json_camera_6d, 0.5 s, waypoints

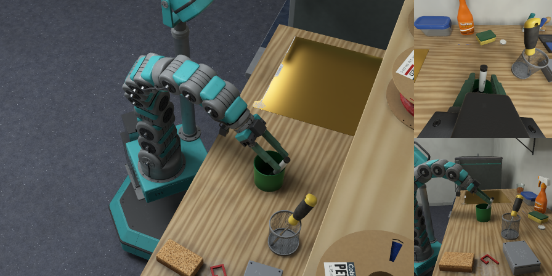R 197 59 1659, 69 68 26, -50 70 -51, 38. Camera 2317, -4 -64 -77
{"arm": {"position": [0.197, 0.059, 1.659], "rotation": [0.526, -0.222, -0.821, -0.502, 0.698, -0.510], "gripper": 0.038}}

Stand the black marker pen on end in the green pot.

{"arm": {"position": [0.144, 0.008, 1.642], "rotation": [0.526, -0.220, -0.821, -0.503, 0.698, -0.509], "gripper": 0.078}}
